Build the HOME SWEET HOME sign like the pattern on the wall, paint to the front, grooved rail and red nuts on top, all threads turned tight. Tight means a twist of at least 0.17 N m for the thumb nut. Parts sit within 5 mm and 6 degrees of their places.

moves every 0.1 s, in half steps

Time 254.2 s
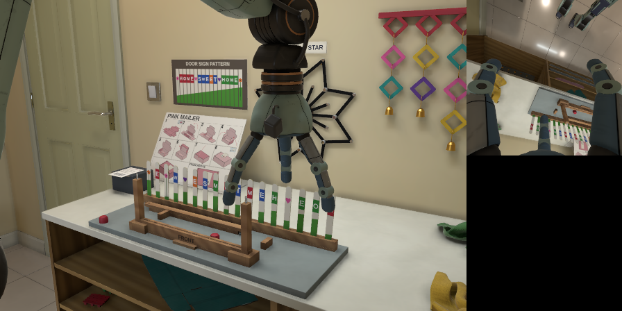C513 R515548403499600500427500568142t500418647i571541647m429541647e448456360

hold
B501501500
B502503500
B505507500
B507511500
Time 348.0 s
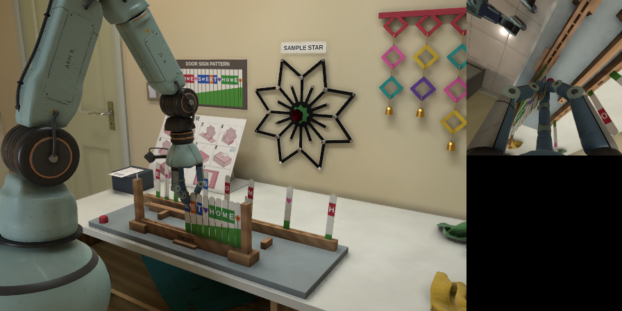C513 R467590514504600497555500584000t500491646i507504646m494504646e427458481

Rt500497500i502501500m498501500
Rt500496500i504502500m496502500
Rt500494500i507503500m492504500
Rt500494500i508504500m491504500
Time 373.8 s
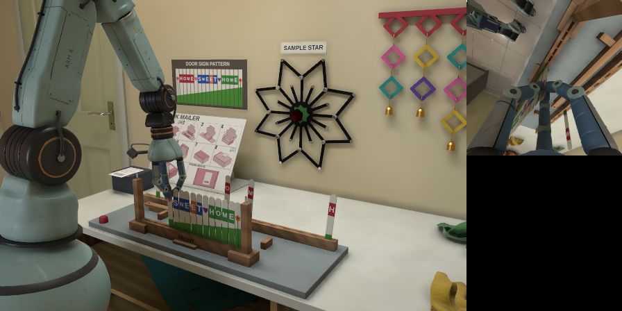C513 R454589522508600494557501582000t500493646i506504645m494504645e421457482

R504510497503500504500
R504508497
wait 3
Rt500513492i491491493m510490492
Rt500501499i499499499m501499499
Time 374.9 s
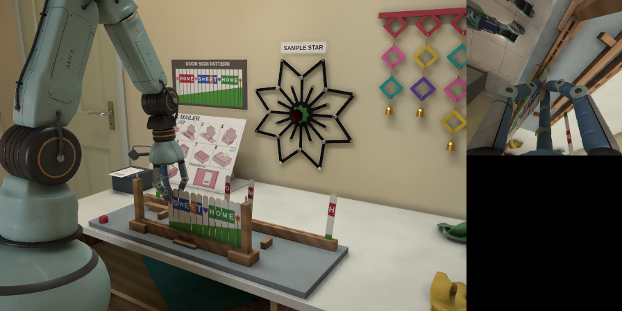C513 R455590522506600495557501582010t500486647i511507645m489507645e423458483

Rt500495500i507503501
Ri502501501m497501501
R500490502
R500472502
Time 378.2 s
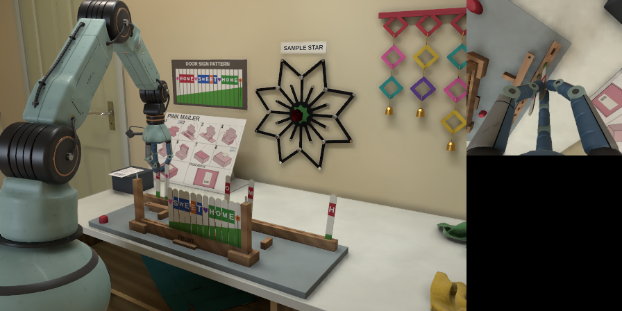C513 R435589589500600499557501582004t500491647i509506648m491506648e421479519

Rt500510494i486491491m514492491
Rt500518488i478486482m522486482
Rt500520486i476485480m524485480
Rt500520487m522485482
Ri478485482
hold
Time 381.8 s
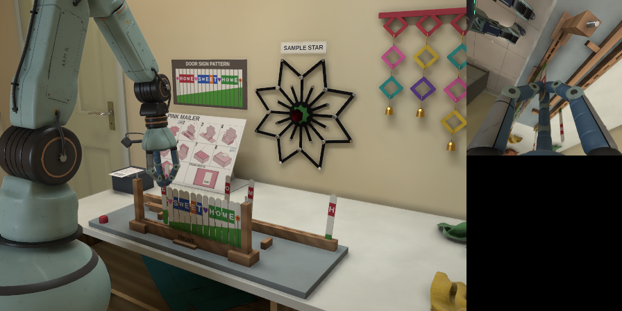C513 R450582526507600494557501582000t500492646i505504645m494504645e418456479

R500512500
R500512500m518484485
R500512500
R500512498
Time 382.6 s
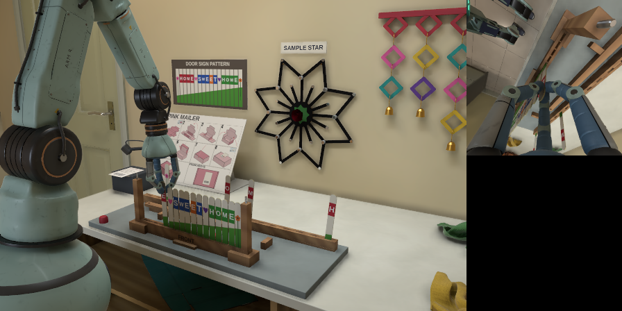C513 R449587526507600495557500582000t500492646i506503645m494504645e420457482

R502512498502500502500
R504512497502500502500
R506510497503500504500
R504508497503500504500t500522486m517484486
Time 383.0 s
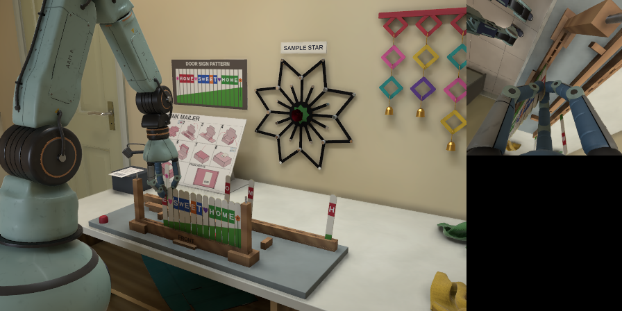C513 R450590525505600497557500582000t500492646i506503645m494504645e421457483

hold
hold
hold
hold
hold
Ri483482484m516484486
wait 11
Rt500522485i484481484m515483486
hold
hold
hold
Rt500518490i486489490m512489491
Rt500506497i496495497m504496497
Rt500499500i501500500m499500500
Rt500497500i503501500m497501500
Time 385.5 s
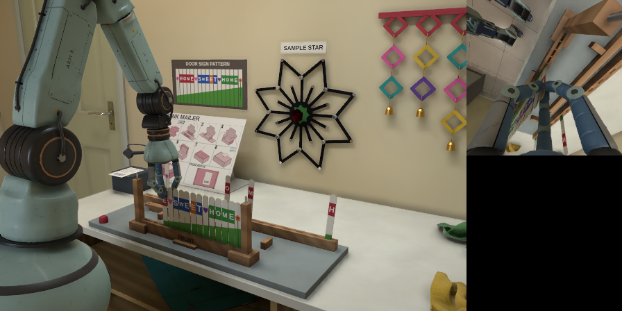C513 R450590525505600497557500582002t500489647i507504646m493504646e421458483

Rt500495500i504502500m496502500
Rt500493500i508504500m493504500
Ri509504501m492504501
Rt500497500i505503501m495503501
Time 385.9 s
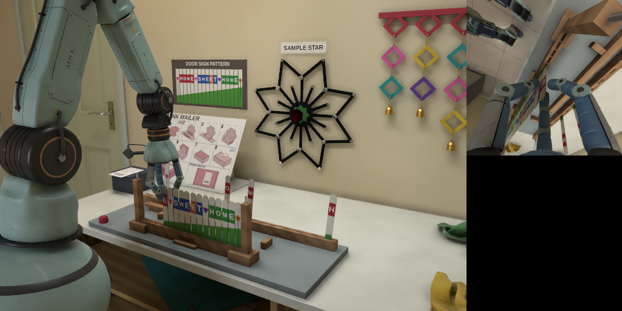C513 R450590525505600497557500582017t500483646i514508646m486508646e421458483

R500496500m498501501
R500480502
R503462504
R513444504
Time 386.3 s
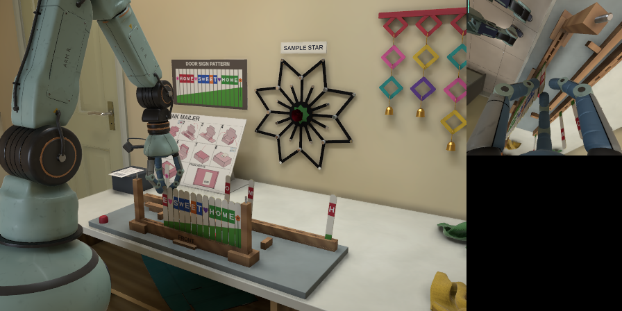C513 R451584526505600497557500582019t500482646i515509647m485509647e420456480

R531438504
R563456510500500502500
R593480519
R608494522500500502500
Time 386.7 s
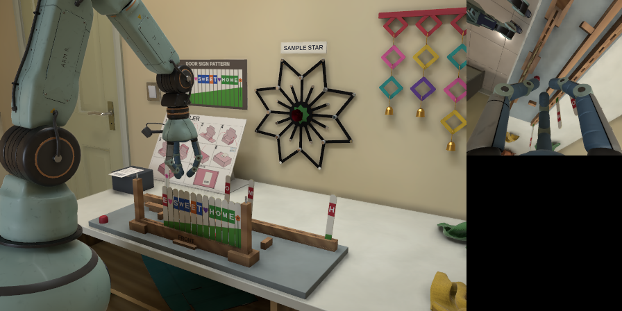C513 R466576529503600498557500582019t500482646i515509647m485509647e421456479

R608500522
R608500522500502500500
R608500522
R606502522502500500500
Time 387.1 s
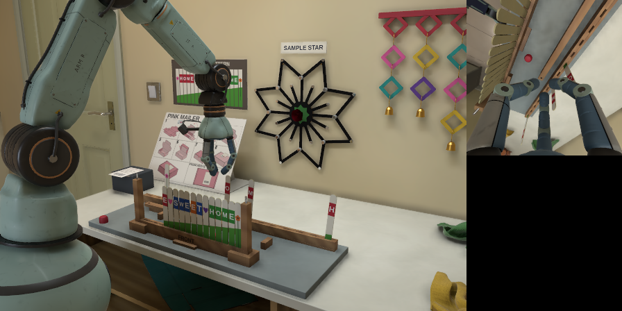C513 R489576533501600498557501582019t500482646i515509647m485509647e434463487

R606504522
R600514521500500500500
R587528518500500502500
R555546512
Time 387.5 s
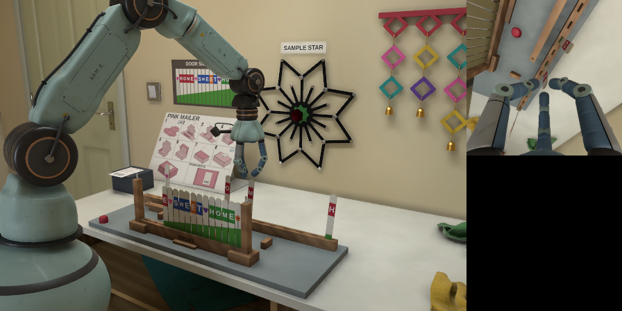C513 R509580538499600498557502582019t500482646i515509647m485509647e448473493

R521556504502500500500
R502550500
R498534498502500500500
R498516500
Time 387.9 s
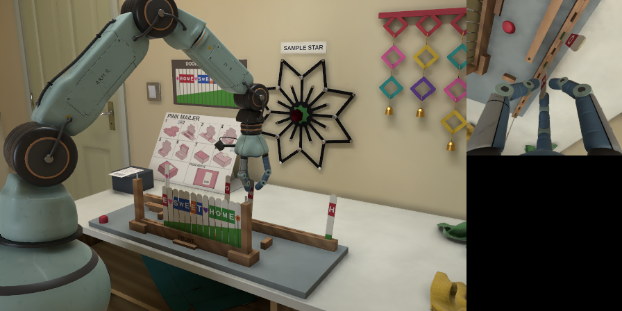C513 R510589538499600499557501582019t500482646i515509647m485509647e453478496

hold
R500500500
hold
Rt500505500i496497500m504498500
R498500500
Ri496497500m505497500
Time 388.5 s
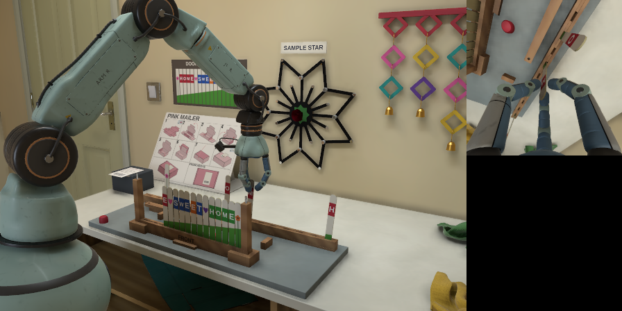C513 R510590538499600500557501582013t500486646i513507647m487507647e453478496

Rt500505500i495497500m505497500
Ri495498500m505497500
Rt500505500i495498500m505497500
R500498500t500501500i498499499m502499499
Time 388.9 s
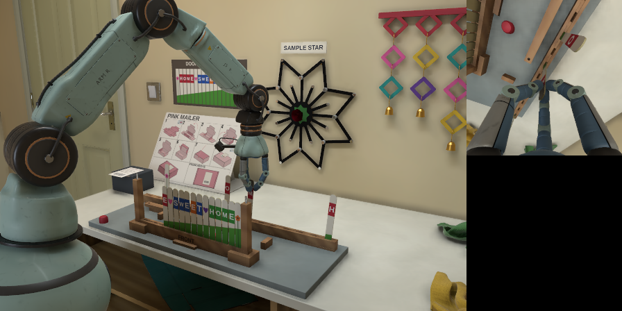C513 R510589538499600500557501582004t500490647i509505647m491505648e453478496

R500492500t500508495i489493492m511493492
R500484500t500516490i480488485m520488484
R502470500t500521486i476485480m525485479
R500458498i478486482m523486482
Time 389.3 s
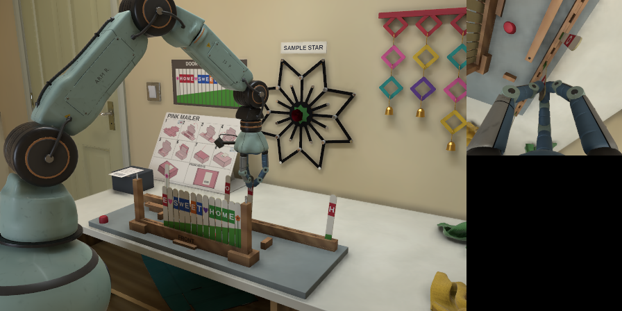C513 R510586538499600500557501582000t500492646i506504645m494504645e452476495

R478452494t500519488
R453452491
R421468493498500498500
R398488499
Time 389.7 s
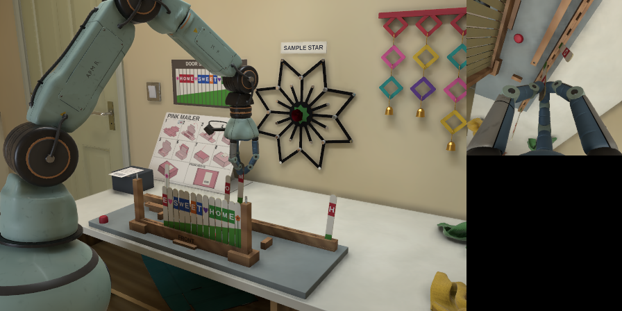C513 R500577536500600499557501582000t500492645i505504645m495504645e443468491

R391498503497500496500
R389500503497500496500
R389502503496500499500i479485483m521486483
R388504501496500499500
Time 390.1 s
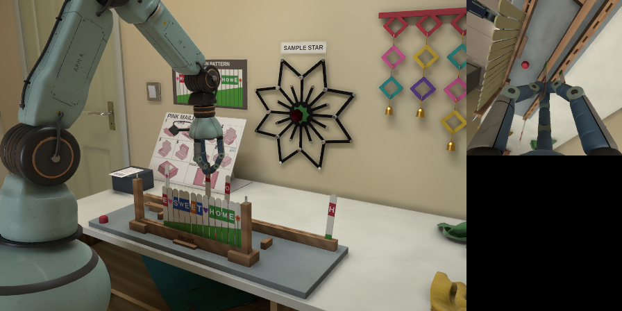C513 R477577537503600497557501582000t500492645i506504645m494504645e430461487

R390504499498500498500
R395504494498500498500
R408506485498500498500
R424510478
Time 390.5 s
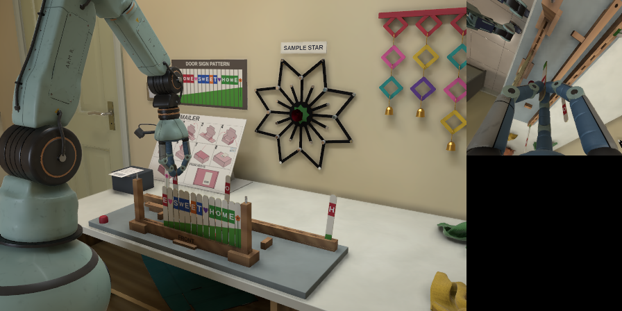C513 R454578535506600495557501582000t500492645i505504645m494504645e420457482

R446512474498502500500
R464510474
R483506485i480484483m521485483
R493504493
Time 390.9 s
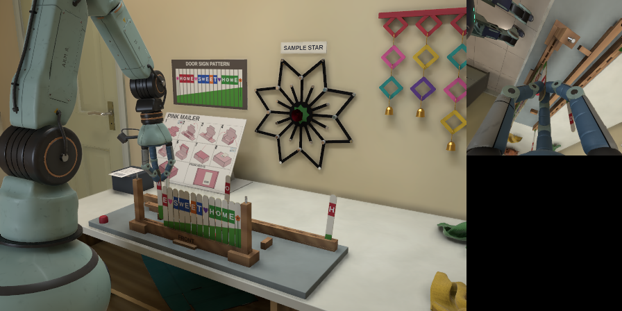C513 R446580530507600494558501582000t500492645i506504645m494504645e417456479

hold
hold
hold
R499504496500498500500
R499508494498496498500
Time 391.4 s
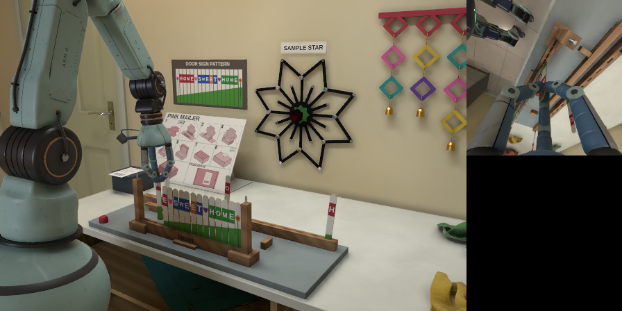C513 R446581530506600494557501582000t500492645i506504645m494503645e417456479

R499510496
R500510500
R500510500
R500512500
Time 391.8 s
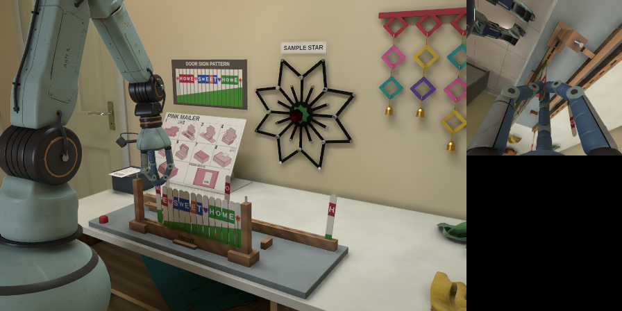C513 R446583529507599493556502583000t500492645i506504645m494503645e418456481

R500512500t500520487i481483483m520484483
R500510500
R500510500
R500510498
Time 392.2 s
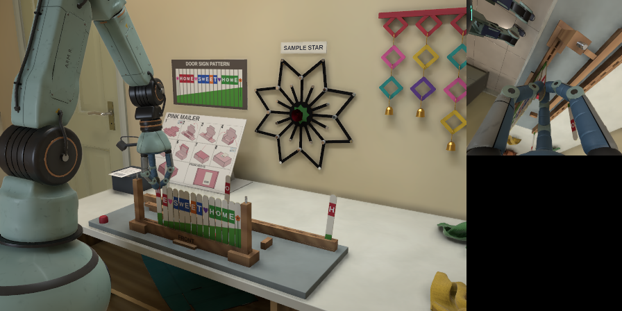C513 R446585529507599493557502582000t500491645i506503645m494503645e418457483

R499512496502500500500
R499512496
R499510496502500500500
R502510498502500502500
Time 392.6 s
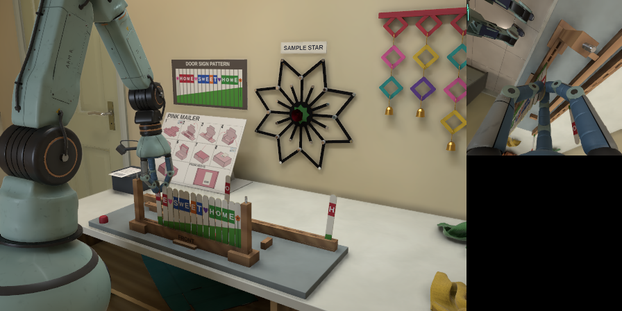C513 R445588529508600494557501582000t500491645i506503645m494503645e419457483

R504510497502500502500
R504510497503500504500
R504508499i482483484m519484484
R502504500
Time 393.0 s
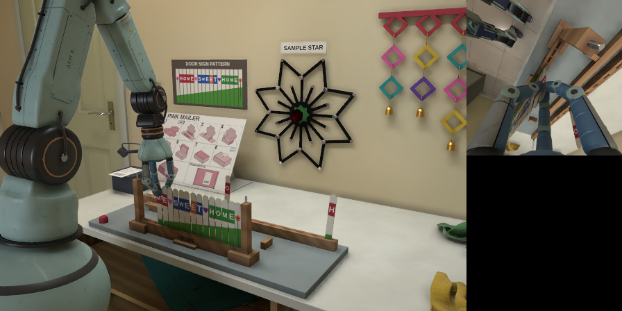C513 R446590528506600496557500582000t500491645i506503645m494503645e420458484

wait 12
Ri483483485m518484485
hold
hold
hold
Rt500521486
hold
hold
hold
hold
hold
Rt500511493i491491493m509492493
Rt500500501i499500500m501500500
Rt500498500i502501500m498501500
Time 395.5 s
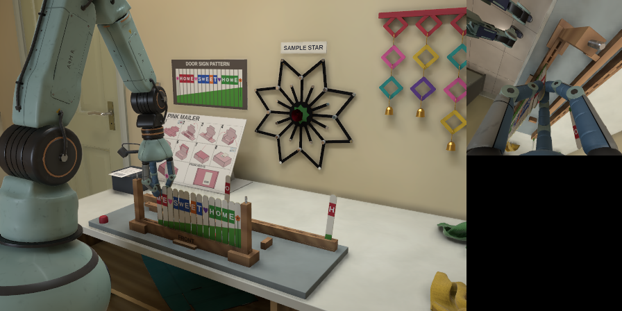C513 R446590528506600496557500582001t500489646i507504646m493504646e420458484

Rt500496500i504502500m497502500
Rt500494499i506503500m493504500
Rt500493500i508504501m492504501
Rt500497501i506503501
